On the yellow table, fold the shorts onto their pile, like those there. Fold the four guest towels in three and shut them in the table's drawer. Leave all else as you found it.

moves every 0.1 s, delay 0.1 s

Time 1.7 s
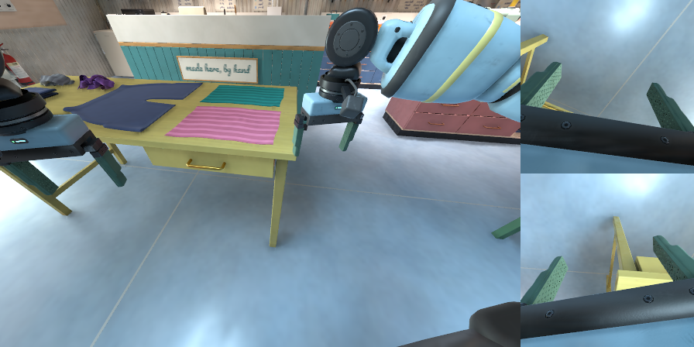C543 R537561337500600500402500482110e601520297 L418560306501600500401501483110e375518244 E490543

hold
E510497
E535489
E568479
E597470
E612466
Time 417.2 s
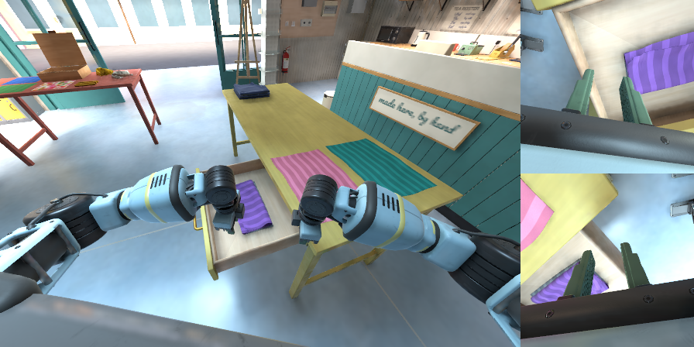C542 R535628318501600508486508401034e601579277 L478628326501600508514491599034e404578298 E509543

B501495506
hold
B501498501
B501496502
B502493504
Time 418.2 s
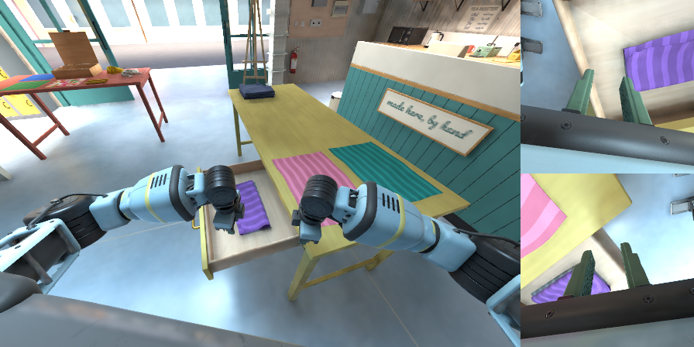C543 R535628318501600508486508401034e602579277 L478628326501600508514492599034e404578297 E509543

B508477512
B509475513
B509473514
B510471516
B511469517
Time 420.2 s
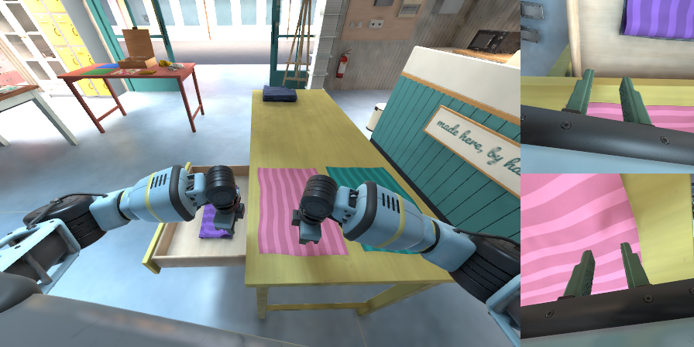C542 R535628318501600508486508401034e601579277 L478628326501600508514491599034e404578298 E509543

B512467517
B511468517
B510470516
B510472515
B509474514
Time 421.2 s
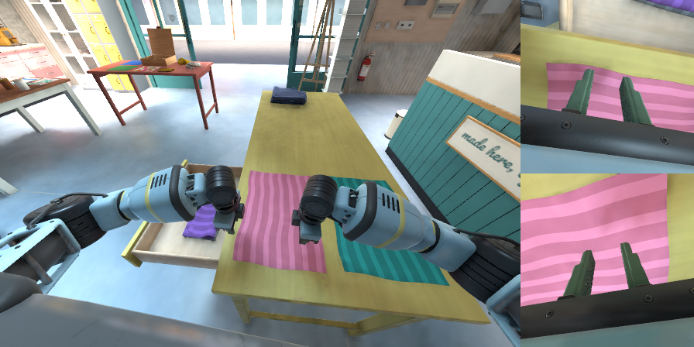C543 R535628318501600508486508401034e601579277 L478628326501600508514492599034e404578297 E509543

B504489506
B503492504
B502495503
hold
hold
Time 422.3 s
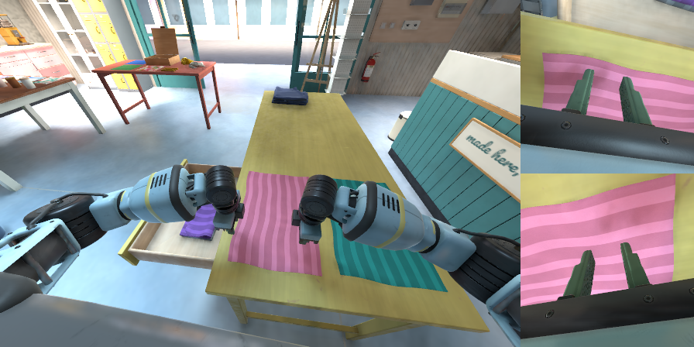C543 R535628318501600508486508401034e602579277 L478628326501600508514491599034e404578298 E509543

B506500501
B507499501
B508499501
B509499501
B510499502
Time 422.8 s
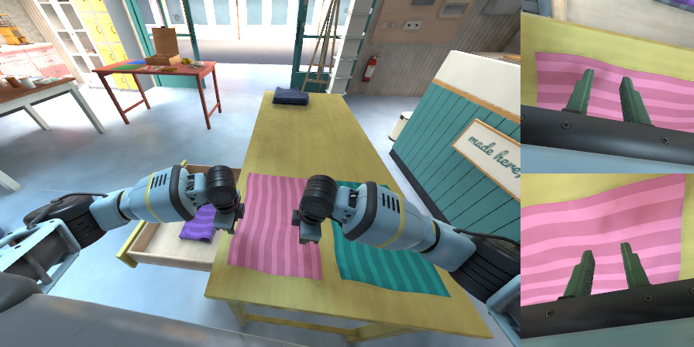C543 R535628318501600508486508401034e602579277 L478628326501600508514491599034e404578298 E509543

B510499502
B509500501
B508500501
B508499501
B506499501
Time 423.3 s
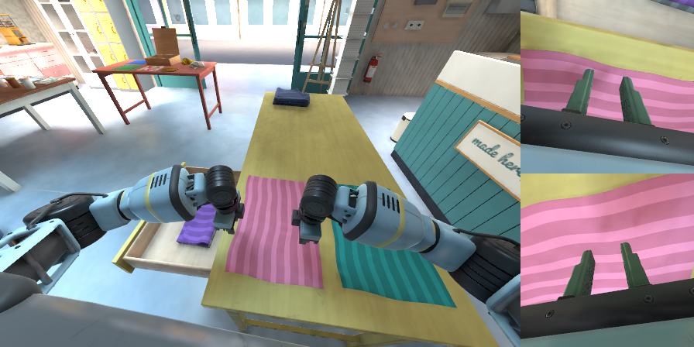C543 R535628318501600508486508401034e602579277 L478628326501600508514491599034e405578298 E509543

B504500501
B503500501
hold
hold
hold
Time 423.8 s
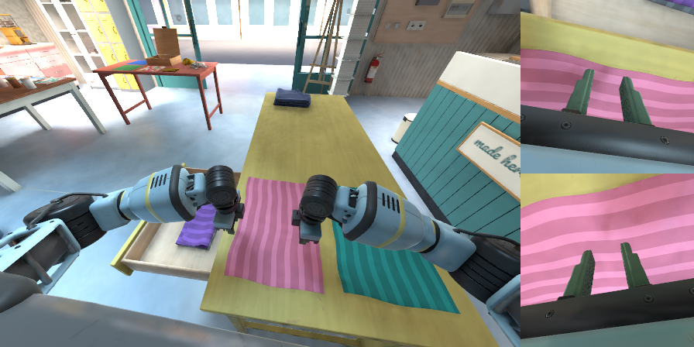C543 R535628318501600508486508401034e602579277 L478628326501600508514492599034e404578297 E509543

hold
hold
hold
hold
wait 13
R504500493 L501500494
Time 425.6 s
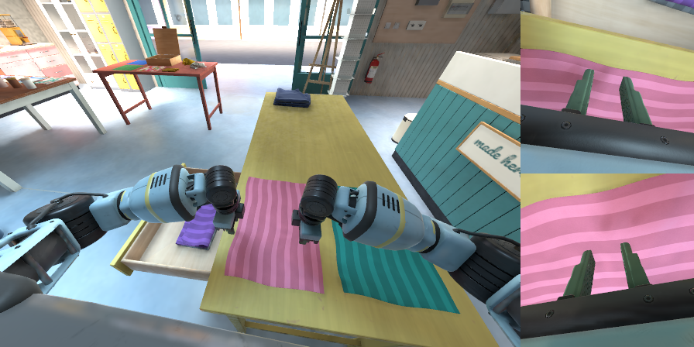C543 R535628318501600508486508401034e602579277 L478628326501600508514491599034e404578298 E509543

R509500485499500500500 L502500487499500500500
R513501477498500500500 L503501479498500500500
R513502472497499500500 L503502475497499501500
R512504471497499501500 L502504473497499501500
R510505471497500501500 L502504473497499500500
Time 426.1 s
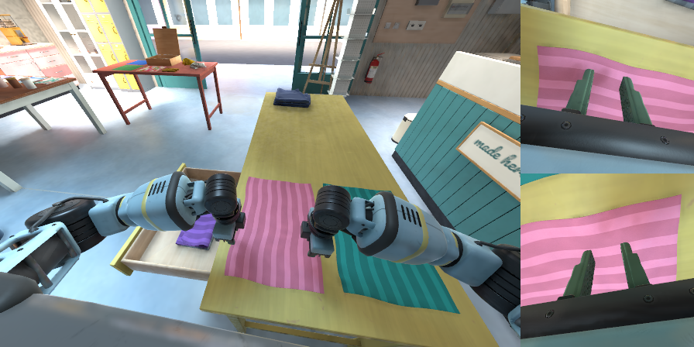C543 R541629306500600505487505401034e610580270 L479629315501600505513495599034e404581296 E509543

R508505472497500500500 L501505474497499500500
R506506473497499500500 L501506475497500500500
R504509474497499500500 L500508476497500500500
R502511476 L499511477
R500511482499500500500 L499512482
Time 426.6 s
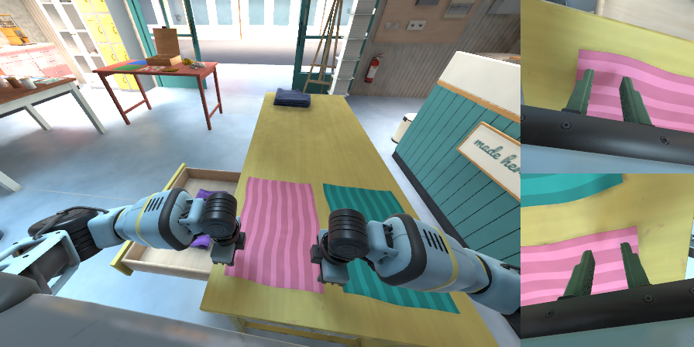C543 R544633291500600501488501401034e615583263 L480633301500600500512500599034e403585293 E509543

R499511487 L499511487
R499507493 L499506493
hold
hold
hold
R499503501 L499504502500500501500
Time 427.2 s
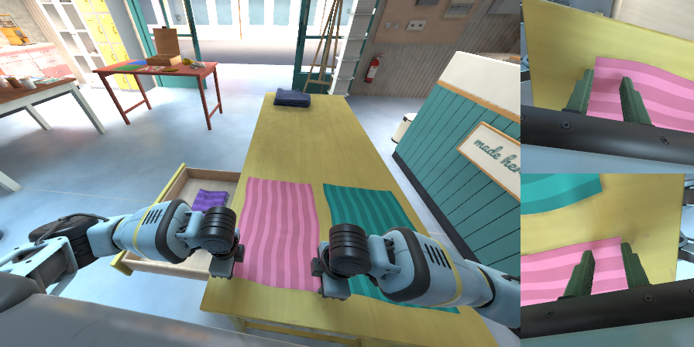C543 R544636288500600500488500401034e616585261 L479636298500600500512500599034e403587292 E509543

R499507501 L498507503
R499509501 L498509503
R499508501 L498508503
L498505501499500500500
R500501500 L499501500
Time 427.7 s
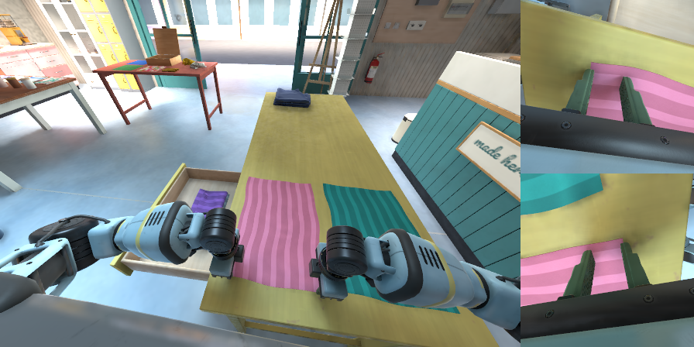C543 R543640288500600500488500401034e615586261 L478640299499600500512500599034e402588291 E509543

hold
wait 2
R500501500 L500501500
R500502500500500500491 L500502500500500500491
hold
hold
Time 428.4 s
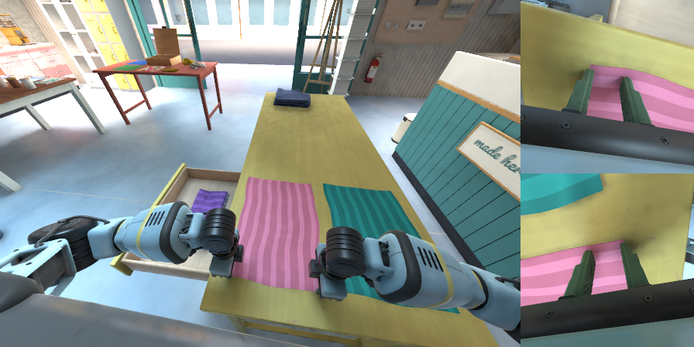C543 R543640288500600500488500401025e615586261 L478640299500600499512501599026e402588291 E509543

R500501500
R500502500500500500490 L500501500500500500490
R500503500500500500490 L500502500500500500490
L500503500
L500503500
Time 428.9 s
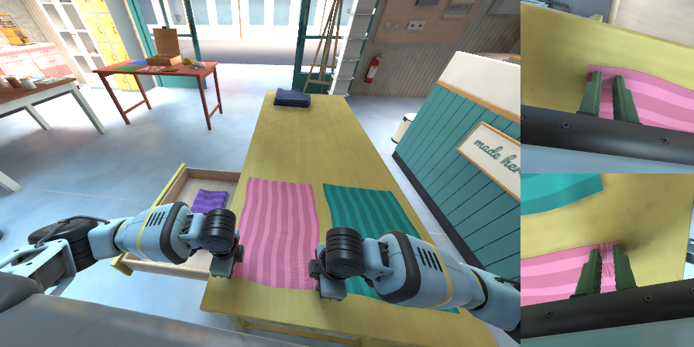C542 R543641288500600500488500401016e615587261 L478641299500600500512500599015e402588291 E509543

R500503500499500500492 L500503500500500500492
L500503500500500500492
R500502500 L500503500500499500503
hold
R500502500500500500495 L500502500500500500495
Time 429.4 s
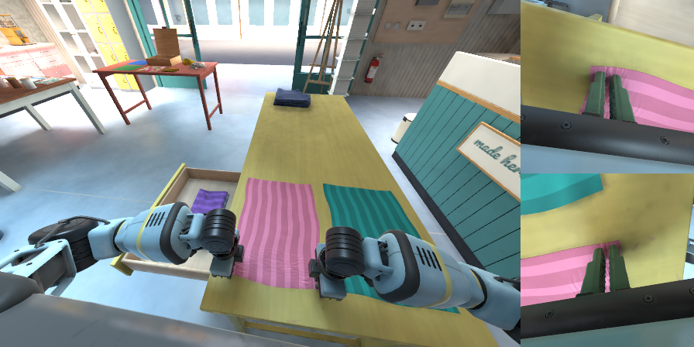C542 R543640288500600500488500401007e615587261 L478641299500600500511500599008e402588291 E509543

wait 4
R500503500
hold
hold
R500502500
hold
L500503500
hold
R500503500 L500502500
hold
hold
R500502500
L500503500
hold
L500502500
R500503500
hold
hold
R500502500 L500503500
hold
hold
R500503500 L500502500
hold
hold
R500502500
L500503500
hold
R500503500
L500502500
hold
hold
R500502500 L500503500
hold
hold
L500502500
R500503500
hold
hold
L500503500
R500502500
hold
hold
R500503500 L500502500
hold
hold
R500502500
L500503500
hold
R500503500
L500502500
hold
hold
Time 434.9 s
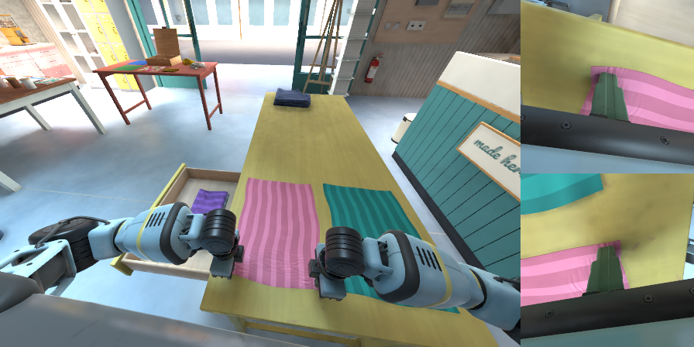C542 R543640288500600500488500401000e615587261 L478641299500600500512500599000e402588291 E509543

R501499500500501500500 L500499500
R501497500 L500496501
R501497501 L500496501
hold
hold
hold
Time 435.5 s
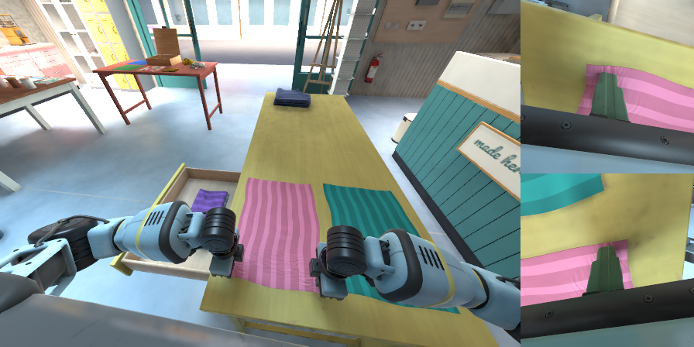C543 R544639288500600500487500401000e615586261 L478639299500600500512500599000e402588291 E509543

R500500501500500500536 L500500501500501500536
R500499503 L501499502
R500499504 L501499503
R500499503 L501499503
R500499503 L501500503
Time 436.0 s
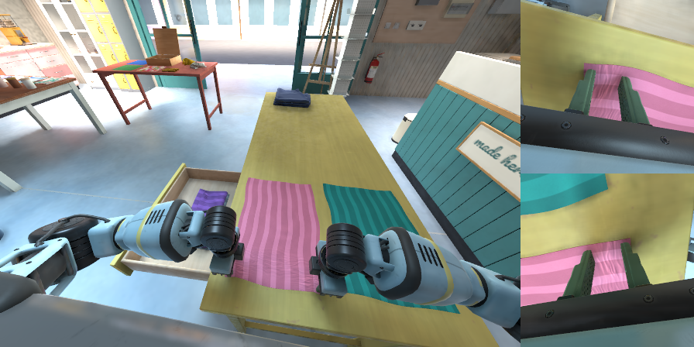C543 R544639290500600500487500401036e615586261 L479639300500600500513500599036e403587291 E509543

R500499503 L501500502
hold
R500500501
L500500500
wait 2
R500501500 L500501500500500499500
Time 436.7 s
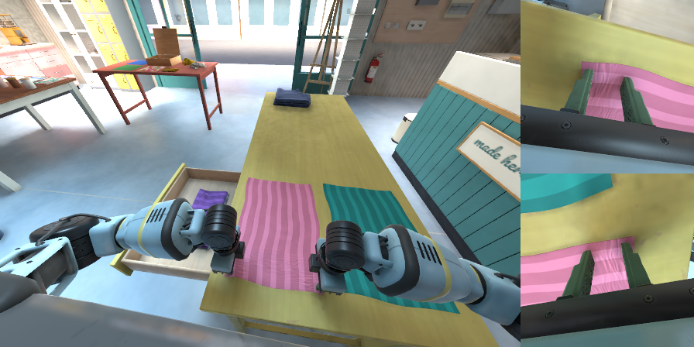C543 R544639291500600500487500401036e615586262 L479639301500600500513500599036e403587292 E509543

R500503499500499500500 L500503501
R500504499 L500504501
R500504500 L500504500
hold
hold
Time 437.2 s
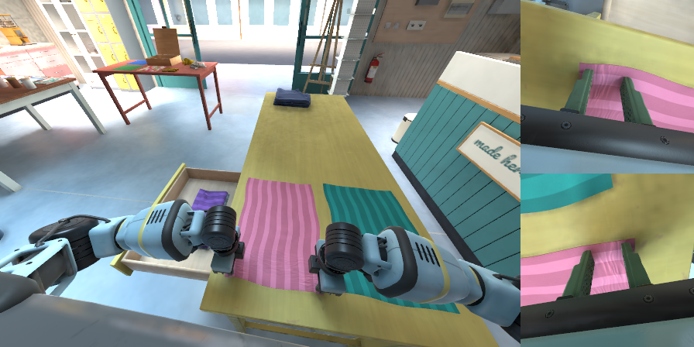C543 R544640290500600500488500401036e615586262 L479640301501600500513500599036e403588291 E509543

hold
R500501500 L500501500
R500502500 L500502500
R500503500 L500503500
R500503500 L500503500
L500504500
R500504500500500500500 L500503500
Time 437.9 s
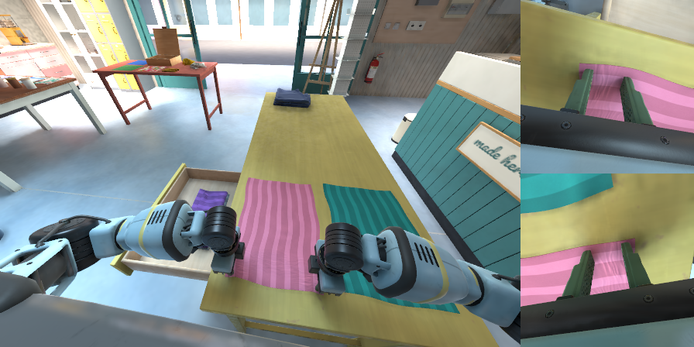C542 R544641291500600500488500401036e615586262 L479641301500600500513500599036e403588291 E509543

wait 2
R500503500500500500490 L500503500500499500490
R500503500500500500490 L500503500500499500490
R501503500500500500496
R501502500500500500503 L500503500500500500503
R501502500500500500494 L500502500500500500496
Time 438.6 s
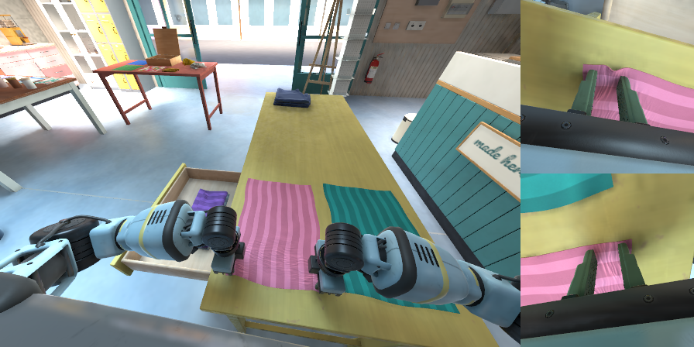C542 R544640291500600500488500401030e615586262 L479641301500600500512500599028e403588291 E509543

R500503500
L500503500
hold
R500503500500500500493 L500503500500500500492
hold
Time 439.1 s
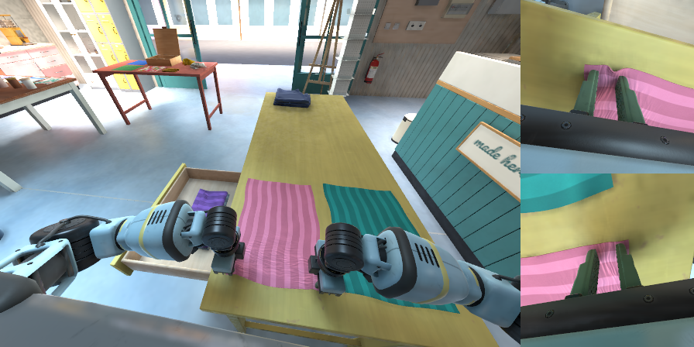C542 R543640291500600500489500401017e615586262 L479641301501600500512500599016e403588291 E509543

R501503500
hold
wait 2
R501503500500500500494 L499503500500500500495
hold
L499503500500500500493
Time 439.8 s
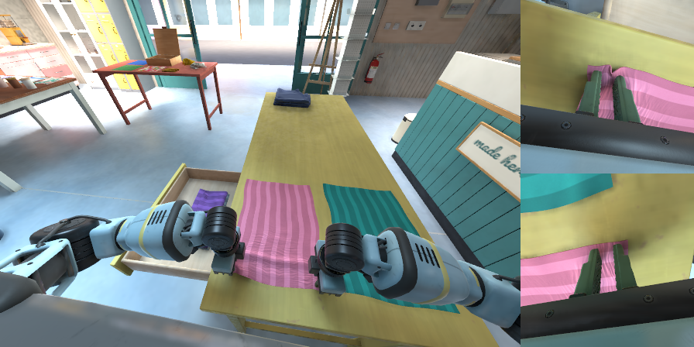C542 R543640290499600501489501401012e615586261 L479641301501600500512500599012e403588291 E509543

hold
R500500501 L500500500500500500508
hold
R500501500500500500503 L500501501
hold
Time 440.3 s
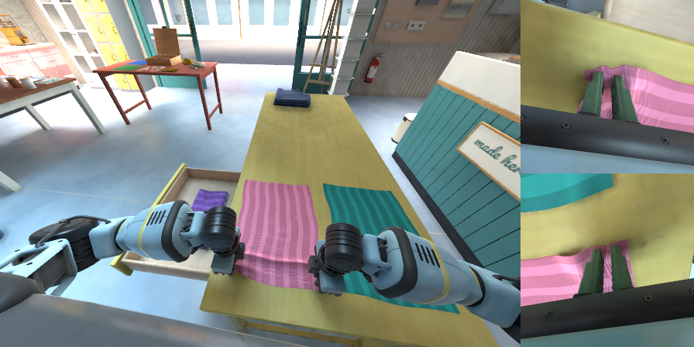C543 R543640290500600500489500401011e615586261 L479640301501600500512499599013e403588291 E509543

hold
R500501500500500500497
hold
hold
R500494500500500500503 L500494500
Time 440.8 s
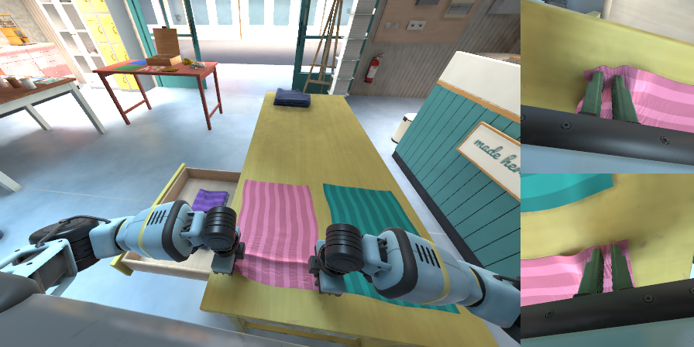C543 R543640290500600501489501401011e615586261 L479640301501600500512499599013e403588291 E509543

R500488500499501500500 L500488500499500501500
R500491500 L500491500
R500497500 L500497500
hold
hold
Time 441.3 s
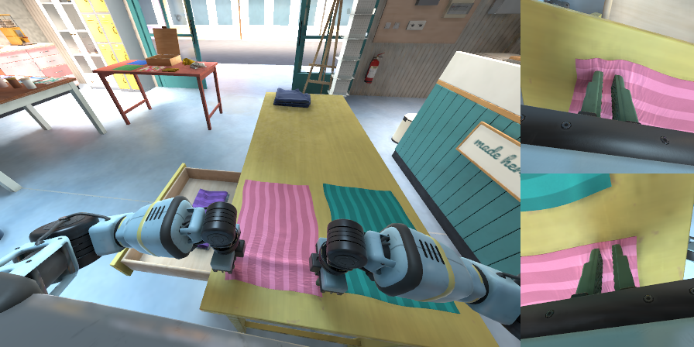C543 R543637290499600500488500401014e615585262 L479637301500600500512500599013e403587292 E509543

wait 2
R500500501500500499538 L500500501500500500539
R501499502 L500499502
R501499503 L500499502
R501499503 L500499502
R500499503 L500499502501500500500
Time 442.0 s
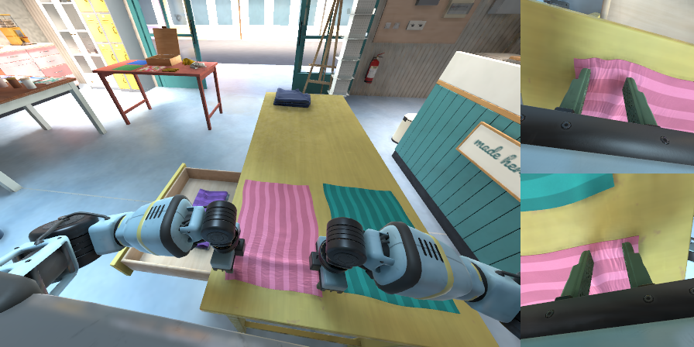C543 R544637291500600500488500401051e615585263 L479637302500600500512500599052e403586292 E509543

R500499502 L500499502
hold
R501500501
hold
R500500500
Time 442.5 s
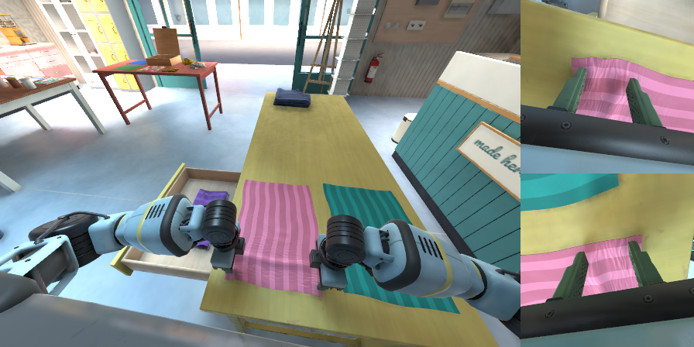C543 R544636292500600500488500401052e615585263 L479636302500600501512499599052e403586292 E509543

hold
hold
hold
R500501499
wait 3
R498501497501500500497 L500501497500500500497
R497503494501499500497 L499503494
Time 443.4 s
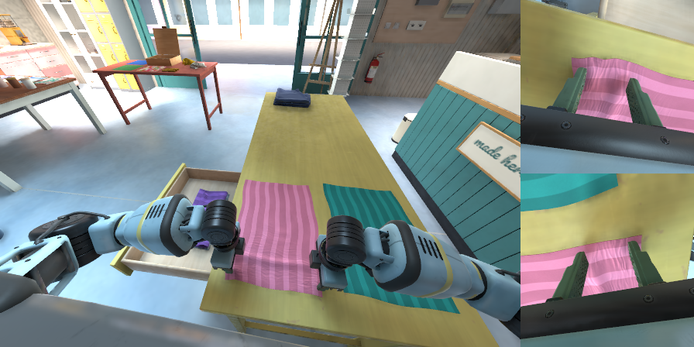C543 R544636292500600500488500401052e615585263 L479636302500600501512499599052e403586292 E509543

R497505494 L499505493499501501500
R498506496 L499506495
R499506497 L500507497500500500500
R500507498 L500507498
L500504499
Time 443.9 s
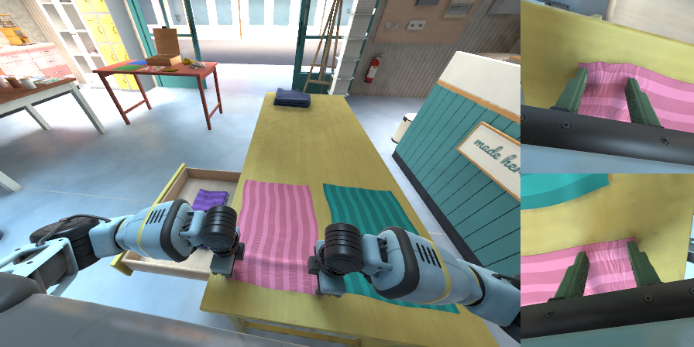C543 R543639289500600501489501401049e614587262 L479639299499600500513500599049e403588291 E509543

R500501499
hold
hold
hold
R500502500 L500501500
R500503500 L500503500
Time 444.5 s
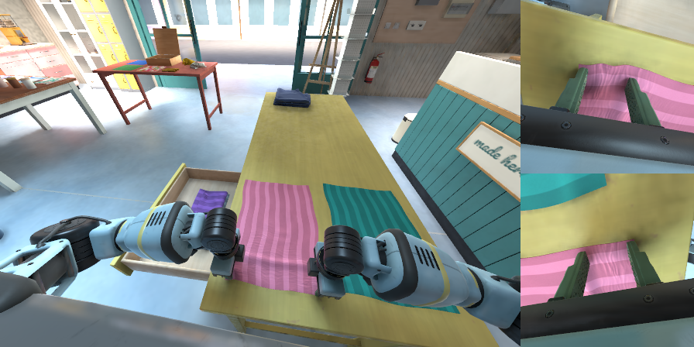C543 R543640289500600501489501401049e614587261 L479640299500600500513500599049e403588291 E509543

R500503500 L500503500
R500503500500500500490 L500503500500500500490
hold
hold
hold
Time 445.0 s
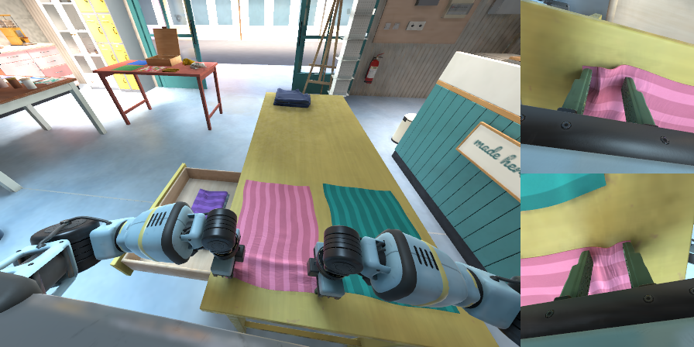C542 R543641289500600501489501401039e614587262 L479641300500600500513500599039e403588291 E509543

R500503501500500500490 L500503500500500500490
hold
L499502500
R500502500
R500502500500500500490 L500503500500500500490
hold
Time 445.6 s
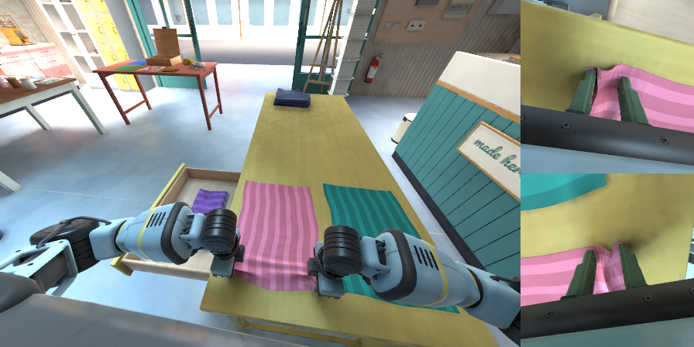C542 R543640289500600501489501401023e614587262 L479641299500600500513500599023e403588291 E509543

hold
R500503500 L500502500
hold
hold
R500503500500500500490 L499503500499500500490
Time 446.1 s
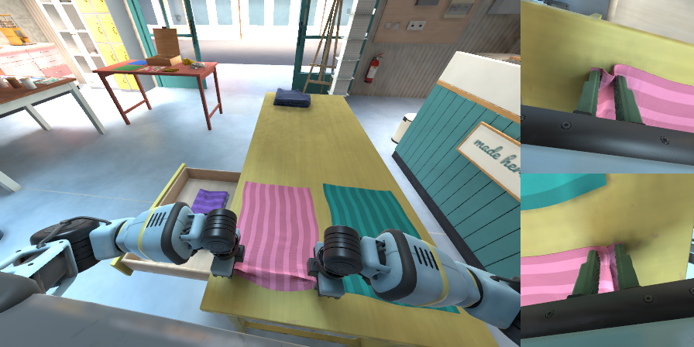C542 R543640289500600501489501401020e614587262 L479641299500600500513500599020e403588291 E509543

hold
hold
R501502500500500500497
R501503500500500500494 L500503500500500500495
R500503500499500500495 L500502500500500500495
